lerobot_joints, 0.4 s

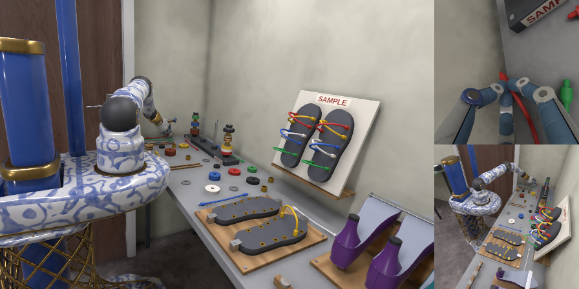R joints -67 74 1 52 -78 25 -84, 463 683 35, 64 47 -61, -50 -36 -79, 1, tips 0 -5 148, 10 4 149, -9 5 149. Torso joints 534. Base. Camera -55 -769 451, 50 82 -29, 86 -49 9
{"j1.pos": -66.5, "j2.pos": 73.9, "j3.pos": 0.6, "j4.pos": 52.5, "j5.pos": -77.9, "j6.pos": 24.6, "j7.pos": -83.6, "grip.pos": 1, "thumb_x.pos": 0.0, "thumb_y.pos": -5.4, "thumb_z.pos": 147.9, "index_x.pos": 9.7, "index_y.pos": 4.2, "index_z.pos": 148.7, "middle_x.pos": -9.0, "middle_y.pos": 4.6, "middle_z.pos": 148.6, "t1.pos": 533.6, "forward.pos": 0.0, "left.pos": 0.0, "turn_left.pos": 0.0}

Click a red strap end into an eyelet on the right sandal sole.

{"j1.pos": -70.5, "j2.pos": 55.5, "j3.pos": -2.7, "j4.pos": 74.1, "j5.pos": -81.0, "j6.pos": 24.2, "j7.pos": -76.3, "grip.pos": 0, "thumb_x.pos": 0.0, "thumb_y.pos": 9.1, "thumb_z.pos": 141.5, "index_x.pos": -8.6, "index_y.pos": -4.9, "index_z.pos": 138.5, "middle_x.pos": 9.2, "middle_y.pos": -5.5, "middle_z.pos": 138.5, "t1.pos": 533.6, "forward.pos": -0.1, "left.pos": 0.0, "turn_left.pos": 0.0}
